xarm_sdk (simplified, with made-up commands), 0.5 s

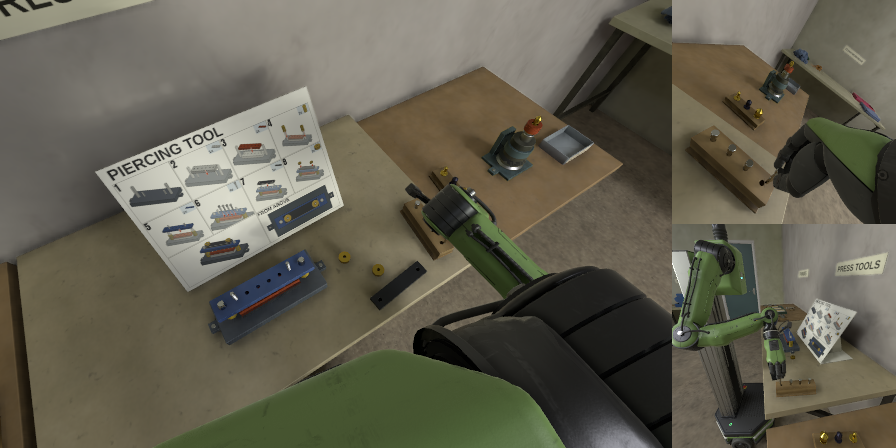R 341 -397 96, 0 0 -100, 20 -98 0, 5, tips 15 36 124, 24 58 126, 7 54 126, -10 41 62. Base. Camera 116 -25 715, 47 -19 -86, -37 -93 0
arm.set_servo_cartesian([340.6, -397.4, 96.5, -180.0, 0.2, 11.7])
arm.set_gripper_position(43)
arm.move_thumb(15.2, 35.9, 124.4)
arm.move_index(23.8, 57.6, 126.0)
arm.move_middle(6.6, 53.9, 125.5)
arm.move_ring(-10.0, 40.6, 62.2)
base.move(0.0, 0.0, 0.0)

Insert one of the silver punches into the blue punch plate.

arm.set_servo_cartesian([336.9, -398.2, 97.0, -180.1, 0.1, 11.6])
arm.set_gripper_position(0)
arm.move_thumb(15.3, 40.0, 123.3)
arm.move_index(23.1, 54.8, 125.1)
arm.move_middle(6.5, 52.6, 124.9)
arm.move_ring(-10.0, 40.5, 62.8)
base.move(-71.4, 6.1, -10.1)
